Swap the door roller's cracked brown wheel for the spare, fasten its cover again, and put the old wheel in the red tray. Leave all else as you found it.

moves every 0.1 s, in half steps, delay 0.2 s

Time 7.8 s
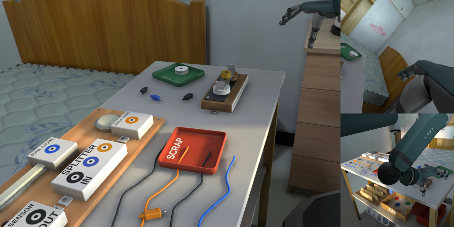C530 R595580497467588534445453569096t515488623i521606624m504606625e590484509

hold
Rm500498500
Ri498500500m500481499
Ri496500500m500456485
Ri495500500m501444462
Ri496500500m502456455
Rm502479467
Rm501495485
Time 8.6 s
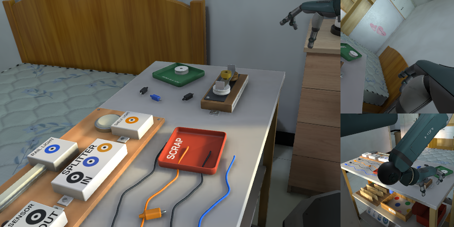C530 R595580497467588534445453569077t515488623i517605624m505555602e590484509

Rm501498493
Rt500501501i499498501m500500495
R492500497499496498500t500511501i500483501
R478500490497490497500t500512501i500487501
R458498483493482494500t500513501i500488500
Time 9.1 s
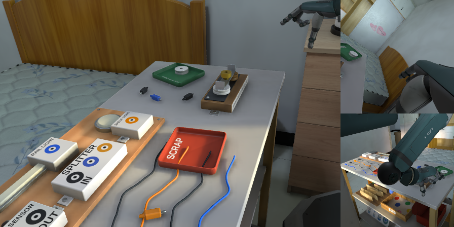C530 R595580497467588534445453569072t515488623i515605624m506543576e590484509

R440498475492476490500t500509501i500489500
R429498469490472487500i500487500
R421498466489470485500t500503498i500489500
R418498465491470484500t500507499i500495500
R417498463491472484500t500510500i500498500
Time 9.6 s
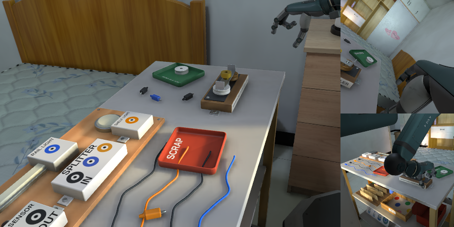C530 R582580491469593522430462560044t515504625i515581625m506544574e580474501

R417498463491474484500t500510500
R415498464493474483500t500509500i501488499m500500499
R415500462492476482500t500503500i500499500m501500500
R417500461492478482500t500504499i500496499m500500499
R417498461493480483500t500500499i499506500m500500501
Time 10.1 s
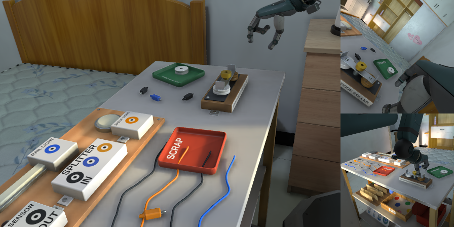C530 R561580482479597509413477543028t515516625i516573625m506544574e569455484

R417498461495480483500t499500500
R419498462495482483500t500499501
R422500463495484483500
R435500469496486486500
R454500478498490490500
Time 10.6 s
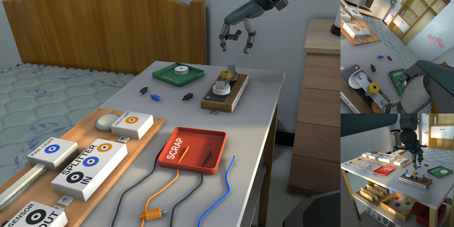C530 R541580473494600501404494528029t515516625i515577625m506543575e566442470

R475500487
R489498494499498498500t500500499
hold
hold
R502502499
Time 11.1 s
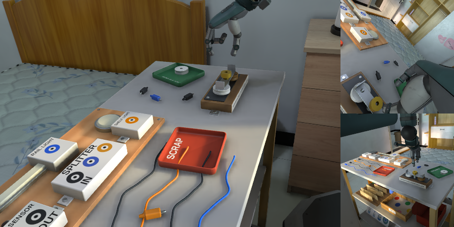C530 R532580469500600500403500523029t515517625i515577625m506544575e565440465

R504512498
R507524497
R510538494
R512546493500498500500
R510550494
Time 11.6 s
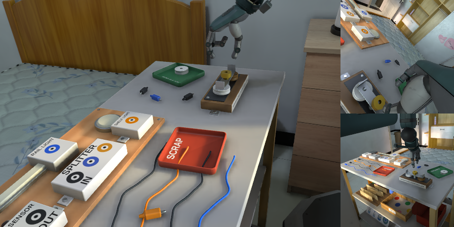C530 R533583468500600500403500523029t515517624i515577625m506544575e565442465

R507546495
R506538498
R501528502
R487516521500504500500
R472506538500508500500
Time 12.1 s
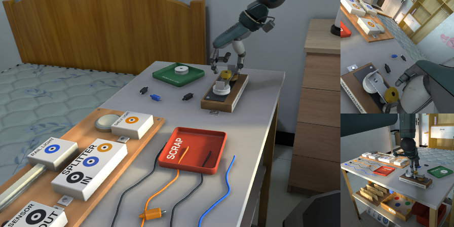C530 R535595467500600500402500522029t515517624i515577625m506544575e562453465

R463500537
R462498524
R458498504
R460498487501496502500t502505500
R471498471500492500500t506505501
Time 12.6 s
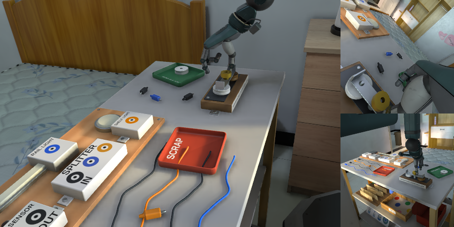C530 R528596473501600500403500525033t512512624i515577625m506544575e563455468

R486500460500492500500t510503501
R506500458500492500500t511499501
R526502463500494500500t509495501
R538502477t505493501
R542500496t501493501
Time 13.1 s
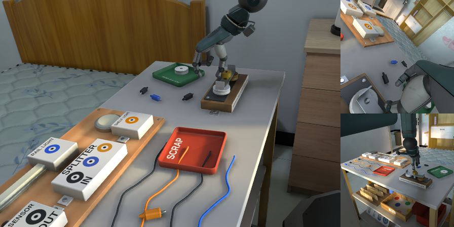C530 R523596465500600500402500518023t517523624i515577625m506544575e562455463

R536498513500504500500t497496500
R530500524500508500500t495499500
R527498519
R526498506t495501499
R517498499
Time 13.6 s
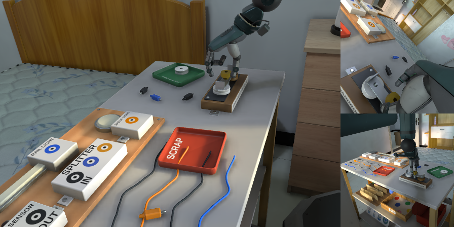C530 R532596467500600500402500521030t518515625i515577625m506544575e562455464

Rt499500500
hold
hold
R486502519500504500500
R472502536500508500500
R462502533
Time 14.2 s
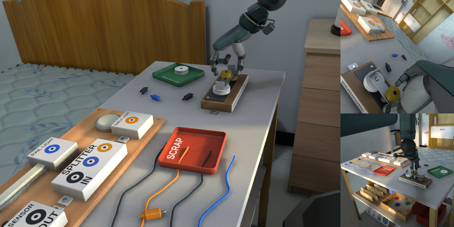C530 R535595467500600500402500521029t515516624i515577625m506544575e562455465

R462500518
R461498501500498500500
R465498489501496502500t504506500
R473498477501494502500t509508500
R485500469500494500500t515509500
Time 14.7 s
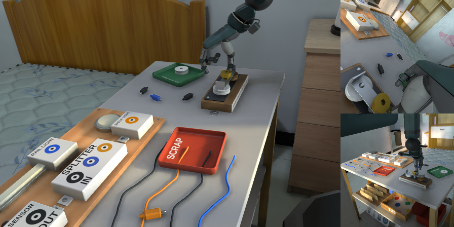C530 R528596472501600500403501524035t508510624i515577625m506544575e563455467

R505500465500494500500t517502501
R523502471500496500500t513496501
R532502484t507492501
R536502498t502491501
R532500510500504500500t498491501
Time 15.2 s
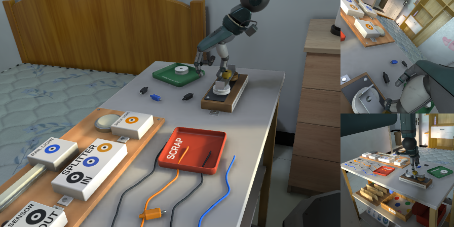C530 R525595465500600500402500518021t520525623i515577625m506544575e561455462

R524500520500508500500t496492501
R511500530500508500500t494494501
R497500534500508500500t493497500
R484500528t492501500
R471500519t491505500
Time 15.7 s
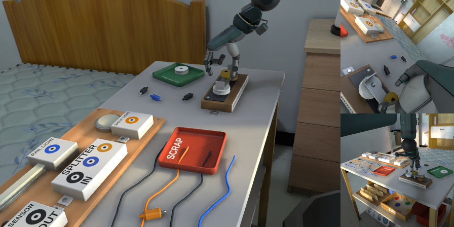C530 R531595468500600500403500522034t524512625i515577625m506544575e562455465

R466500506t493510500
R465498493501496502500t498513500
R474500479500494500500t504514500
R484498468500494500500t510513500
R502500464500494500500t514509501
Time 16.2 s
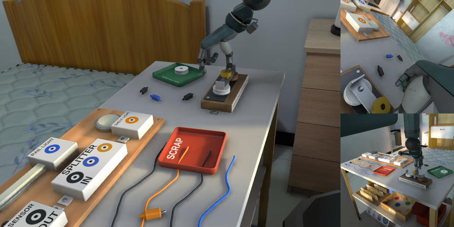C530 R526596472500600500403500524036t504509624i515577625m506544575e562455466

R520502470500496500500t514500501
R532502482t511494502
R536502498t507490502
R533504512500504500500t503487502
R526502521500506500500t497487501
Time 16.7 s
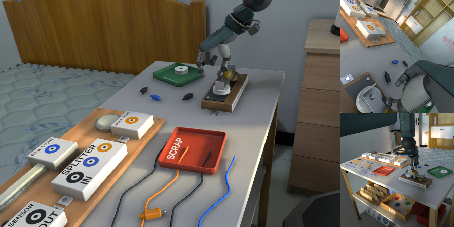C530 R526595465500600500402500518017t518529623i515577625m506544575e562454462

R513502531500508500500t495489501
R497502534500508500500t493493500
R482502529t492498500
R471500519501502502500t491504500
R467500505501498502500t492509500
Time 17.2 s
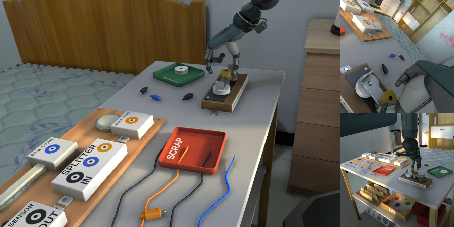C530 R531595470501600500403501524037t524509625i515577625m506544575e563454466

R466500492501496502500t496513500
R474500479500494500500t502516500
R481500469501494502500t509517501
R497500467501494502500t515516501
R517502469500496500500t522508502
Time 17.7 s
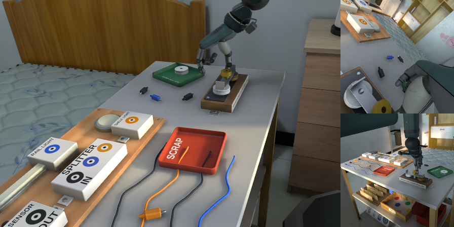C530 R525595471501600500403501522038t499508622i515577625m506544575e562455465

R534506482t515498502
R537504500t511492502
R535504516500506500500t505489502
R528502521500508500500t500488501
R531500513t496487501
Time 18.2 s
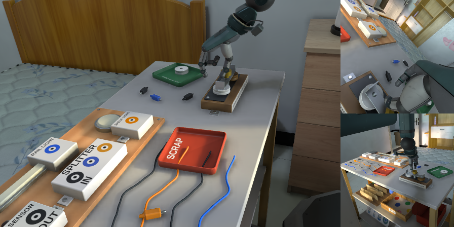C530 R528595464500600500402500518017t522529623i515577625m506544575e562454462

R532498504t491491500
R523498499t491495500
R507498497500500500500t492500500
Rt495503500
hold
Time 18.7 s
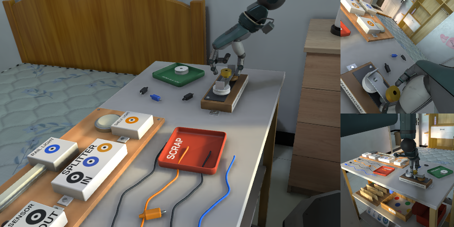C530 R535595467500600500402500522032t520513624i515577625m506544575e562454465

R499500503
R486502519500504500500
R473502535500508500500
R464502533
R462500518
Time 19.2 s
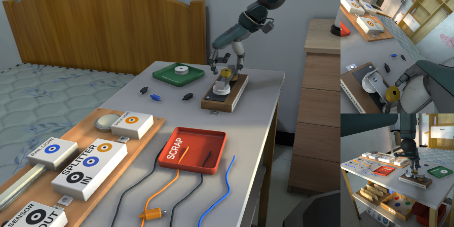C530 R534595468500600500403500523030t515516624i515577625m506544575e562454465

R461500501500498500500t501504500
R465500489500496500500t504507500
R475500476501494502500t509508500
R487500469501492502500t513507501
R505504465500494500500t516504501
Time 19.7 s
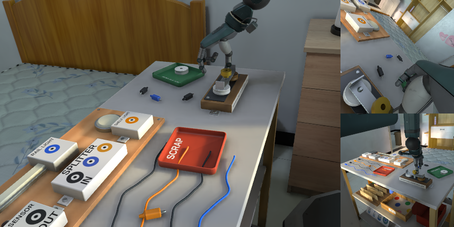C530 R526595472501600500403501524033t505513623i515577625m506544575e562455466

R523506471499496498500t513496502
R535504485t507493501
R536502498t502492501
R531502511501504502500t499493500
R523502519501506502500t496495500
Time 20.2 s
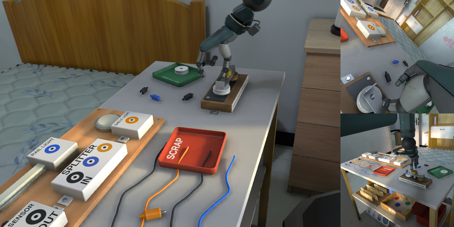C530 R526595465501600500402501518024t522521624i515577625m506544575e562454462

R527498513t495497500
R529494503500502500500t494499500
R523494497t494501500
R510498498t496502500
hold
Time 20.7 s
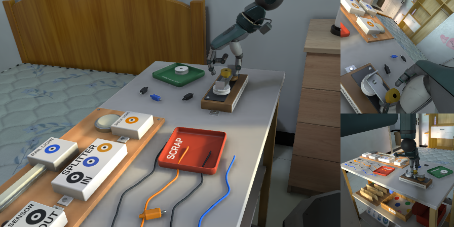C530 R534595467500600500402500522032t519514624i515577625m506544575e562454465

hold
Rt500505500i500496500
Rt500505500
Rt500505500i500496500
Rt500504500i500496500
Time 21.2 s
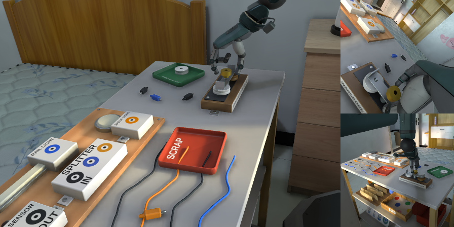C530 R535594467500600500402500522028t515517624i515576625m506544575e562454465

Rt500504500i500496500
Rt500504500i500496500
Rt500504500i500496500
Rt500504500i500496500
Rt500505500i500501500
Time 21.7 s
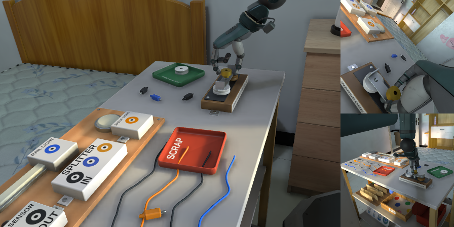C530 R535594467500600500402500522019t515523625i515570625m506543575e562454465

Rt500505500
Rt500503499i500496499m500500499
Rt500505498i501490498m500500497
Rt500508497i501487497
Ri501489498m500500497
Rt501510498m500500497
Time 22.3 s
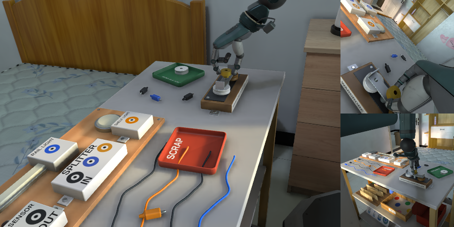C530 R535594467500600500402500522015t515527625i515570625m506544574e562454465

Rm500500497
Rm500500497
Rt501509498m500500497
hold
R500494500m500500497
